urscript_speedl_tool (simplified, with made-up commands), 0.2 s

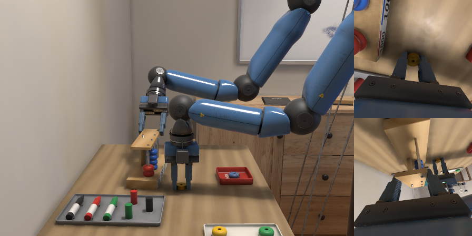R -84 328 1243, -8 71 -70, 99 0 -11, 58. L 13 437 1052, 0 100 0, 100 0 5, 28. Base. Camera 1213, 0 22 97, 100 0 0

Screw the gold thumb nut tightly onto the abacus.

right: speedl(in_tool([0.000, 0.000, 0.000, 0.00, 0.00, 0.00]), a=5)
right: rq_move(129)
left: speedl(in_tool([0.005, 0.000, -0.053, 0.03, 0.00, 0.00]), a=5)
left: rq_move(215)
set_base([0.000, 0.000, 0.00])
